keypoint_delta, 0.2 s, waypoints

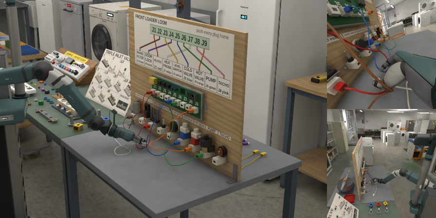R -113 951 2265, 73 50 47, 54 0 -84, 18, tips 15 24 124, 15 70 125, 6 44 75. Base. Camera 995, 0 33 94, 100 1 0

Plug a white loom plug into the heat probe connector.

R505516502501501498496501506t500500500i500500500m500499499 B500500500
